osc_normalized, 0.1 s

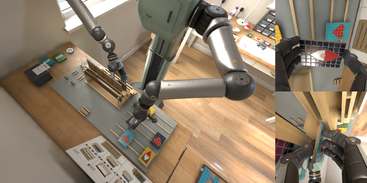R 417 -14 1021, 32 67 -67, -95 24 -21, 8, tips 0 -15 144, 23 11 146, 0 11 146, -23 12 147. L 542 207 984, 26 -1 -97, 96 -10 26, 83, tips 0 52 145, 23 -48 147, 0 -48 147, -23 -49 147. Base. Camera 776 296 1742, -45 -23 -86, -60 79 11

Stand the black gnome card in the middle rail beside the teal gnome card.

[0.000, -0.017, 0.019, -0.007, -0.004, -0.006, 0.68, 0.000, -0.009, -0.001, 0.000, 0.008, -0.006, 0.000, -0.006, 0.000, 0.000, 0.000, 0.000, 0.040, -0.040, 0.117, 0.002, -0.105, -0.028, -0.08, 0.000, 0.000, 0.000, 0.000, 0.000, 0.000, 0.000, 0.000, 0.000, 0.000, 0.000, 0.000, 0.000, 0.000, 0.000]
